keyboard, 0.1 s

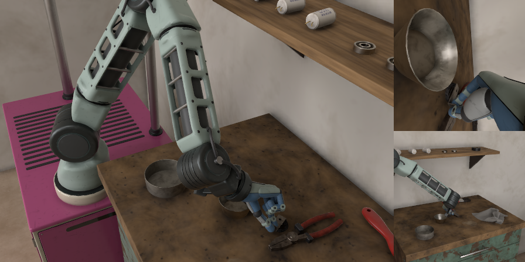R 164 655 574, 42 78 -45, 73 0 68, 0, tips 13 30 105, 15 43 105, 5 37 56, -8 35 50, -18 34 45. Camera 682, 0 58 81, 100 0 0

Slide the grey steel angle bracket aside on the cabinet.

> thumb 0 -2 0 index -1 2 0
